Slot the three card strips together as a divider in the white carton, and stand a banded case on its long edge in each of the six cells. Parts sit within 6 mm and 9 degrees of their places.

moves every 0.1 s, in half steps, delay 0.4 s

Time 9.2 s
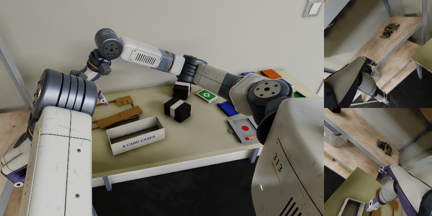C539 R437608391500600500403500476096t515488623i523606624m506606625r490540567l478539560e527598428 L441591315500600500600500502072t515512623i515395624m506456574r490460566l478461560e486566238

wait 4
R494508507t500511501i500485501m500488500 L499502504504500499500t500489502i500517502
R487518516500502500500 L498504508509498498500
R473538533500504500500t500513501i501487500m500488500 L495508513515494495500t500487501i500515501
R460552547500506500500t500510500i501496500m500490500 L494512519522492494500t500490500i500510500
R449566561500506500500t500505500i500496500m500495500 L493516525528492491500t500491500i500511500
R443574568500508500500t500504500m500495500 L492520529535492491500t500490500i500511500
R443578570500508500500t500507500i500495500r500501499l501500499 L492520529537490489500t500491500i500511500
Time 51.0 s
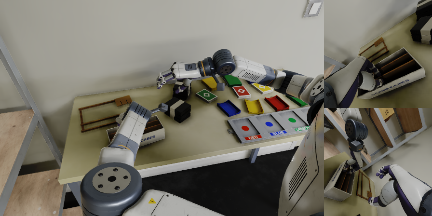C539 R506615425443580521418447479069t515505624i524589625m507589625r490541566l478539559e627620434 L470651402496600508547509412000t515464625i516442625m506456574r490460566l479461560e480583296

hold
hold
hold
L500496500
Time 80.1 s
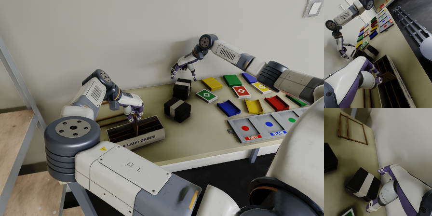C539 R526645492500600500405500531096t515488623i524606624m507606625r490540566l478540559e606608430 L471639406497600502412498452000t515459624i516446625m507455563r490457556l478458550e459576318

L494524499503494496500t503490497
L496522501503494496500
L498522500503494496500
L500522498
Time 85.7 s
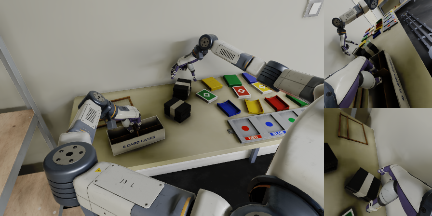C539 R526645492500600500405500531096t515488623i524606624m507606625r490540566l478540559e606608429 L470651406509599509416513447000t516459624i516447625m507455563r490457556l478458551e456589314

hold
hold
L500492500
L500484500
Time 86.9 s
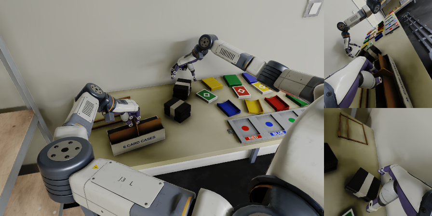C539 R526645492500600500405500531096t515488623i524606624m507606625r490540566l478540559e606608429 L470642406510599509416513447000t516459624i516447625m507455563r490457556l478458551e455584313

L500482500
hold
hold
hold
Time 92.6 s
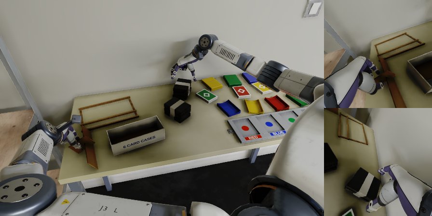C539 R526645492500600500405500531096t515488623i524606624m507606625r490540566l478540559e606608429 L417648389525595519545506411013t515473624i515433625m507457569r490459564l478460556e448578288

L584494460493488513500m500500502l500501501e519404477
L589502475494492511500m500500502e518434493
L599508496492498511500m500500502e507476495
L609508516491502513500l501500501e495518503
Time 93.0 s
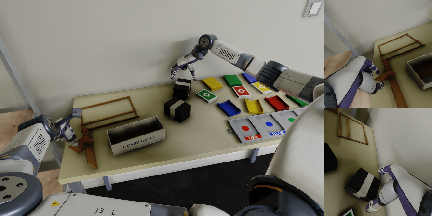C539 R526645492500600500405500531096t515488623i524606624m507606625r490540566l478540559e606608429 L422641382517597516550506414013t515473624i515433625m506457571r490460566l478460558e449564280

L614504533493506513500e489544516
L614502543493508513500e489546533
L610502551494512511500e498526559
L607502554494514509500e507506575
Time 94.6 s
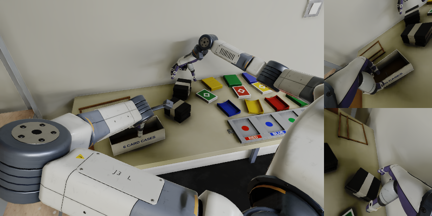C539 R526645492500600500405500531096t515488623i524606624m507606625r490540566l478540559e606608429 L475642395498600505539506408013t515473624i515433625m506457574r490459567l479460559e453562301

Lt501531500i507468499m498454548
Lt501528496i505477497m499439535
Li506486497m502458515
Lm502475501
hold
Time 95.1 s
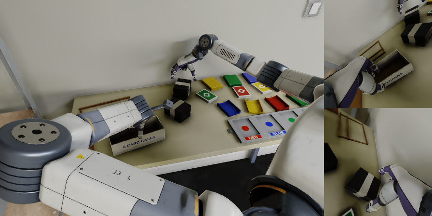C539 R526645492500600500405500531096t515488623i524606624m507606625r490540566l478540559e606608429 L475642395498600505539506408042t515490627i517414628m505453601r490459567l479460559e453562301

hold
hold
hold
hold
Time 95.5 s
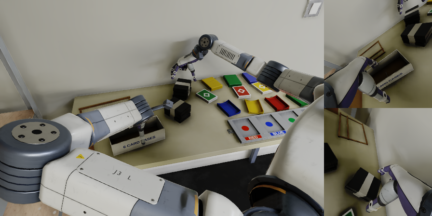C539 R526645492500600500405500531096t515488623i524606624m507606625r490540566l478540559e606608429 L475642395498600505539506408096t516511623i524396625m506397626r490459567l479460559e453562301

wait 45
L500508500t500489502i500505501m500505500
L500516500i500505501
L500524500t500490501i500503500
L500524500t499494500m500504499
L500526500t499495500m500504500
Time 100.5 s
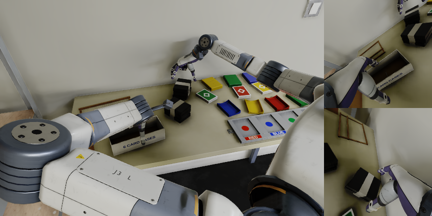C539 R526645492500600500405500531096t515488623i524606624m507606625r490540566l478540559e606608429 L475642395498600505539506408096t515510623i524397625m506394626r490459567l479460559e453562301

L500526500t500494500i500493498m500504500
L500526500t500494500i500492498m500505500
L500526500t500495500m501505500
L500522502t500495500m501505500
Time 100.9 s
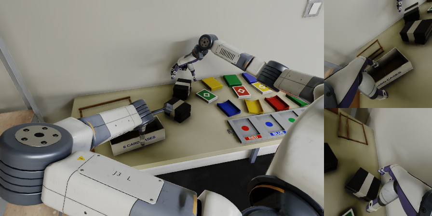C539 R526645492500600500405500531096t515488623i524606624m507606625r490540566l478540559e606608429 L475647395498600505539505408081t515499624i523404627m506401625r490459567l479460559e453565302

L500520500t500495500m500505500e501508506
L500512500t500496500m500505500
Lt500496500m500505500
Lt500496500m500505500
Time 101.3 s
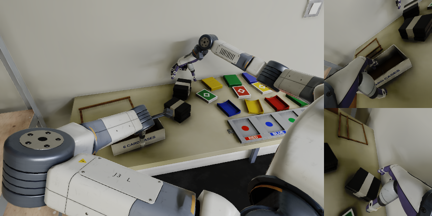C539 R526645492500600500405500531096t515488623i524606624m507606625r490540566l478540559e606608429 L475652395498600505539505408075t515492624i523397625m507407625r490459567l479460559e453568303

Lm500505500
Lt500497500m500505500
Lm500505500
Lt500498500m500505500
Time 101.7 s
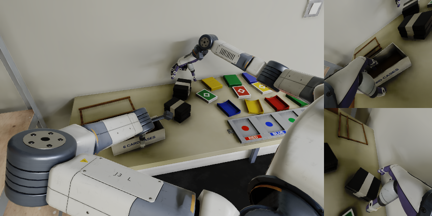C539 R526645492500600500405500531096t515488623i524606624m507606625r490540566l478540559e606608429 L475653395498600505539506408067t515487624i524397625m506413625r490459567l479460559e453569303

Lt500503500m500505500
Lt500503500m500505500
Lm500505500
Lt500502500m500505500
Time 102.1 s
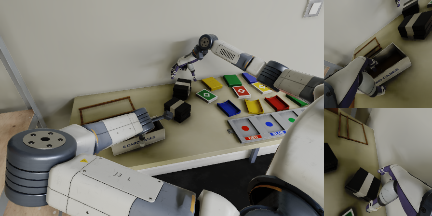C539 R526645492500600500405500531096t515488623i524606624m507606625r490540566l478540559e606608429 L475653395498600505539506408062t515485624i524397625m506419625r490459567l479460559e453569303

Lm500505500
Lm500505500
Lt500501500m500505500
Lm500505500
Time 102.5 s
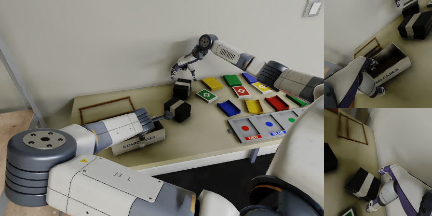C539 R526645492500600500405500531096t515488623i524606624m507606625r490540566l478540559e606608429 L475653395498600505539506408061t515487624i524397625m506425625r490459567l479460559e453569303

Lm500505500
Lm500505500
Lm500505500
Lm500505500
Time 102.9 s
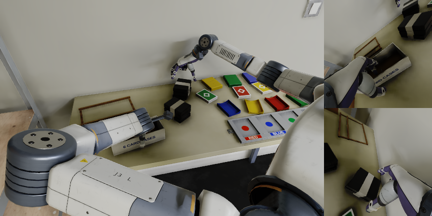C539 R526645492500600500405500531096t515488623i524606624m507606625r490540566l478540559e606608429 L475653395498600505539506408059t515488624i524397625m506431625r490459567l479460559e453569303

Lm500505500
Lm500505500
Lm500506500
Lm500506500
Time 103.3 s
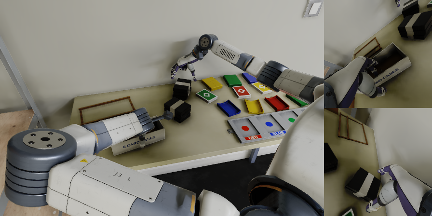C539 R526645492500600500405500531096t515488623i524606624m507606625r490540566l478540559e606608429 L475653395498600505539506408056t515489624i524397625m506438626r490459567l479460559e453569303

Lm500506500
Lt500499500m500501499
Lt500492500i500503501m500503498r500500499
Lt501484498i500508502m499505496r500500497l500500498
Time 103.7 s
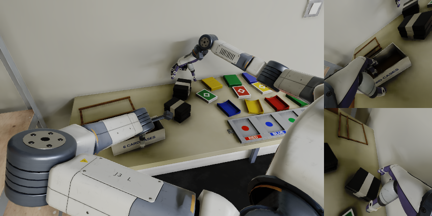C539 R526645492500600500405500531096t515488623i524606624m507606625r490540566l478540559e606608429 L475653395498600505539506408053t515489624i524397625m506444626r490459567l479460559e453569303

Lt502477496i500512503m499509495
Lt500497500i500501499m500501501r500500501l500501501
Lt499502501i500498498m501498503r500500502
Lt499520502i500511498m501478505
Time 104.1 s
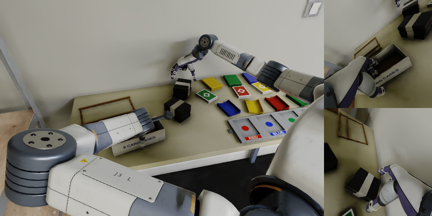C539 R526645492500600500405500531096t515488623i524606624m507606625r490540566l478540559e606608429 L475653395498600505539506408042t515482624i523400626m506449624r490459566l479460559e453569303

Lt499515501m500471501
hold
Lm500483499
hold
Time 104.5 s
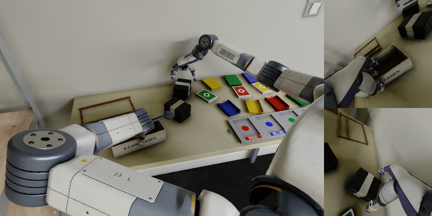C539 R526645492500600500405500531096t515488623i524606624m507606625r490540566l478540559e606608429 L475653395498600505539506408037t515478624i523406626m507446625r490460566l479461560e453569303

hold
hold
hold
L504500493500498500500t501493500i500505500m500505500
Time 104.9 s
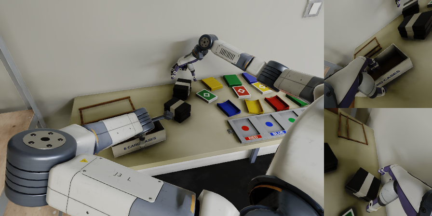C539 R526645492500600500405500531096t515488623i524606624m507606625r490540566l478540559e606608429 L475653395498600505539506408056t515489624i523417626m506419625r490460566l479461560e453569303

L507500487500496500500
Li500505500m500505500
L501500494t500496500i500505500m500505500
Lt500496500i500505500m500505500
Li500505500m500505500
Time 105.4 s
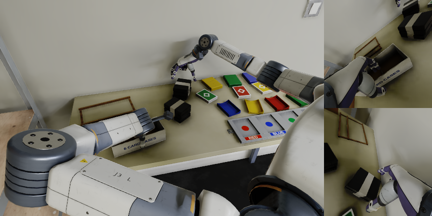C539 R526645492500600500405500531096t515488623i524606624m507606625r490540566l478540559e606608429 L476653394498600505540505408049t515485624i523421626m507421625r490460566l479461560e452569303

Lt500496500i500506500m500505500
Lt500496500i500506500m500505500
Lt500496500i500506500m500505500
Lt500495500i500506500m500505500
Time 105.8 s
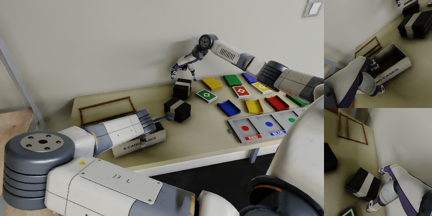C539 R526645492500600500405500531096t515488623i524606624m507606625r490540566l478540559e606608429 L476653394498600505540506409038t515480624i523426626m506427625r490460566l479461560e452569302

Lt500495500i500506500m500505500
Lt499495500i500506500m500505500
Lt499495500i500506500m500505500
Lt500495500i500506500m500505500
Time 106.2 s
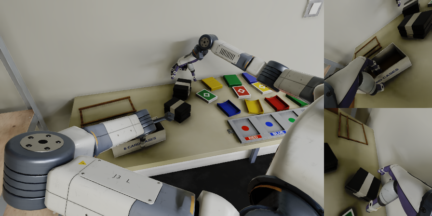C539 R526645492500600500405500531096t515488623i524606624m507606625r490540566l478540559e606608429 L476653394498600505540506409027t516476625i523434626m506433625r490460566l479461560e452569302

Lt500495500i500506500m500505500
Lt500495500i500506500m500505500
Lt500495500i500507500m500505500
Lt500495500m500505500
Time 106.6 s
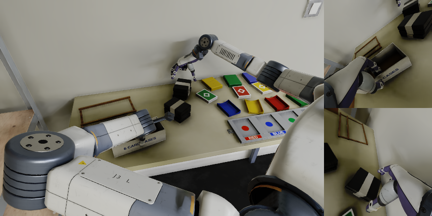C539 R526645492500600500405500531096t515488623i524606624m507606625r490540566l478540559e606608429 L476653394498600505540506409014t515470625i524441626m506440625r490460566l479461560e452569302

Lt500494500m500505500
Lt500497500i500503499m500502500
Lt501490496i498508497m499503498r500500499l500499499
Lt502482492i497511495m499507495r500500497l501500497
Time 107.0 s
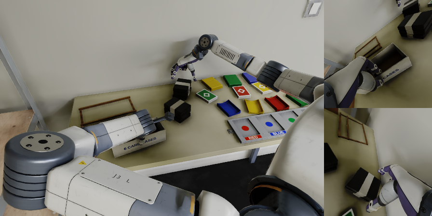C539 R526645492500600500405500531096t515488623i524606624m507606625r490540566l478540559e606608429 L476653394498600505540506409002t515464625i524448626m506446625r490460566l479461560e452569302

Lt503477489i496513494m499509494
Lt503478491r500500497l501500497
Li496512495r500500497l501500497
Lr500500497
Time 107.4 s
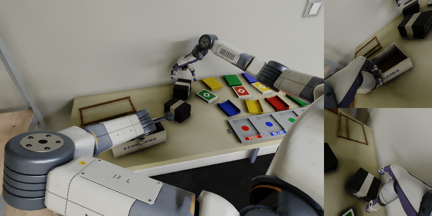C539 R526645492500600500405500531096t515488623i524606624m507606625r490540566l478540559e606608429 L476653394498600505540506409000t515462624i524450626m506448625r490460565l479461559e452569302

Lr500500497l500500498
L500496500r500500497l500500498
L500484500
L500470500r500499497l500499498
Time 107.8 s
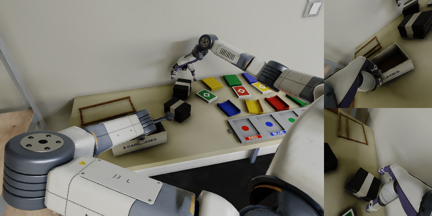C539 R526645492500600500405500531096t515488623i524606624m507606625r490540566l478540559e606608429 L476653394498600505540506409000t514462624i522450626m506448624r490460561l480461555e452569302

L500454500
L502442500e506460491
L500436500e507452487
L500438500r499499499l500499499
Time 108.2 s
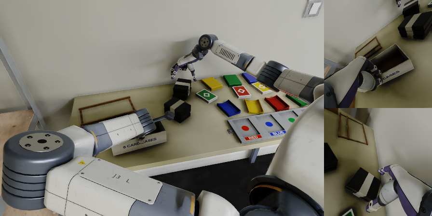C539 R526645492500600500405500531096t515488623i524606624m507606625r490540566l478540559e606608429 L476651394498600505540506409000t514461624i522450626m506448624r490460558l479461553e452568302

L500450500
L502462500
L500480500r500498499l500499500
L500492500
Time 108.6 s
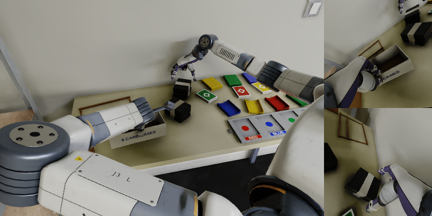C539 R526645492500600500405500531096t515488623i524606624m507606625r490540566l478540559e606608429 L476640394498600505540506409000t514461624i522450626m506448624r490459557l479460552e453560299

hold
hold
L508500502498496498500
L518498502497492493500
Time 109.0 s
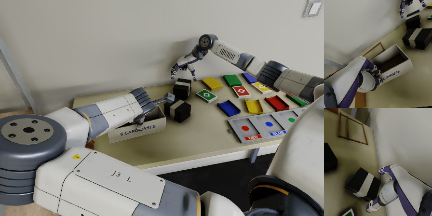C539 R526645492500600500405500531096t515488623i524606624m507606625r490540566l478540559e606608429 L476635394498600505540505409000t514461624i522450626m506448624r490457556l478458551e454557298

L536496503495486485500
L548496504492482478500
L562496504491476472500
L566496505490474469500e514494533
L570496506488472469500
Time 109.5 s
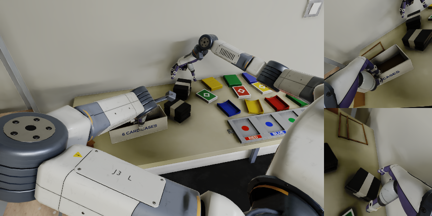C539 R526645492500600500405500531096t515488623i524606624m507606625r490540566l478540559e606608429 L479634394502600503545502411000t514461624i522450626m506448624r490457556l478458551e454557300

L568494508488472469500
L569496510488472469500
L567496512488472469500
L566498515486474469500
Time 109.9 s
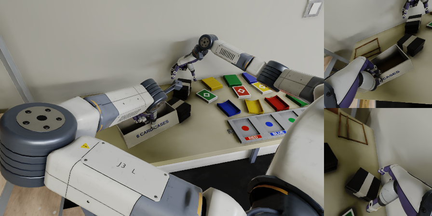C539 R526645492500600500405500531096t515488623i524606624m507606625r490540566l478540559e606608429 L492634394521598499558487419000t514461624i522450626m506448624r490457556l478458551e457556306

L566496517486474469500e517508538
L565498519486474469500e518512540
L565498521488472469500e519512538
L563500523486472469500e519518538
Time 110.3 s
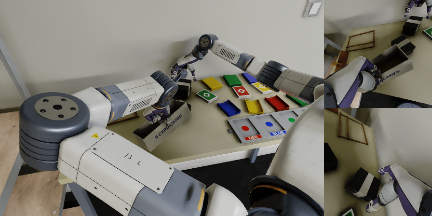C539 R526645492500600500405500531096t515488623i524606624m507606625r490540566l478540559e606608429 L506632396540591496567468433000t514461624i522450626m506448624r490457556l478458551e459558313

L560500524486474469500
L560500526484474470500
L562498529484474470500
L561500531484474470500
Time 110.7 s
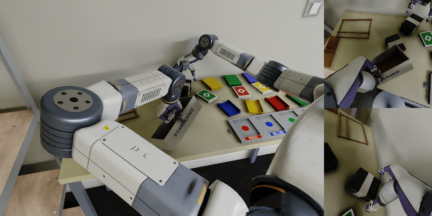C539 R526645492500600500405500531096t515488623i524606624m507606625r490540566l478540559e606608429 L519632400559581498569448449000t514461624i522450626m506448624r490457556l478458551e463560321

L561500533486474471500
L558502534484474470500
L558500536484476470500e529526539
L558502538482476470500
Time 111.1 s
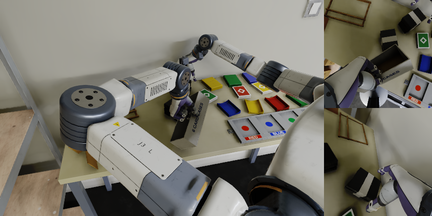C539 R526645492500600500405500531096t515488623i524606624m507606625r490540566l478540559e606608429 L531631406574567501564430467000t514461624i522450626m506448624r490457556l478458551e467566328

L559500541482474470500m499508496
L559502541482474470500
L557502540482476470500
L556502538484478470500
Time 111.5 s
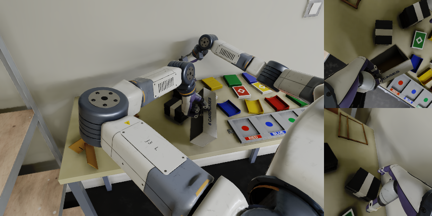C539 R526645492500600500405500531096t515488623i524606624m507606625r490540566l478540559e606608430 L543631413585552507553416486000t514461624i522450626m506448624r490457556l478458551e472571336

L550502535485478474500
L539500528490482480500
L525500519492490488500
L513500509497496493500
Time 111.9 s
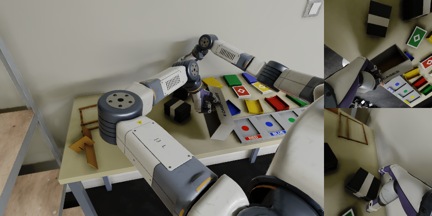C539 R526645492500600500405500531096t515488623i524606624m507606625r490540566l478540559e606608429 L554631420592536516536407504000t514461624i522449626m505448624r490457556l478458551e479579342

L505498503498498498500
hold
hold
hold
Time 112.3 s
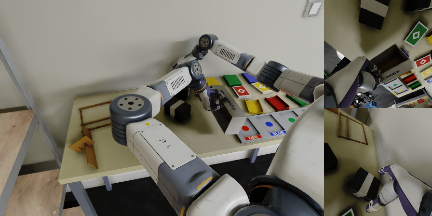C539 R526645492500600500405500531096t515488623i524606624m507606625r490540566l478540559e606608429 L560630425593528521526404512000t514461624i522449626m505448624r490457556l478458551e483583345

L496502499501500496500
L492506498502500492500
L486510497503500484500
L484512497504500478500
L480512496505500475500
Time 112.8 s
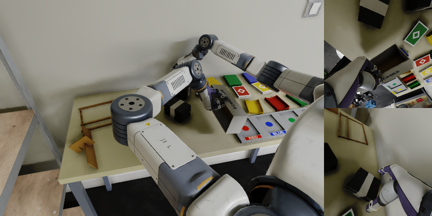C539 R526645492500600500405500531096t515488623i524606624m507606625r490540566l478540559e606608429 L561630425593528522526404513000t514461624i522449626m505448624r490457556l478458551e482583345

L482512496507500475500
L480512496507500475500
L482512496505500475500
L482512496505500475500t502479491m500507497
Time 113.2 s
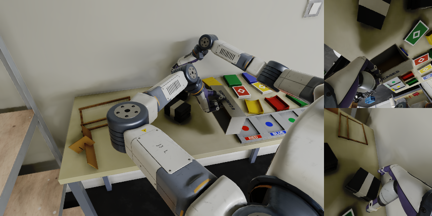C539 R526645492500600500405500531096t515488623i524606624m507606625r490540566l478540559e606608429 L558631424596518522516402511000t514461624i522449626m505448624r490457556l478458551e479591342

L484514497505500476500
L484514497507500477500
L484512497504500478500
L486510497504500480500
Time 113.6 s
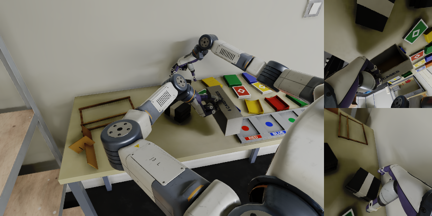C539 R526645492500600500405500531096t515488623i524606624m507606625r490540566l478540559e606608429 L555633424597501523499400507000t514461624i522449626m505448624r490457556l478458551e476601337

L488506498503498484500
L492506498503500486500
L492504498502500488500m500509496
L494506499502500490500
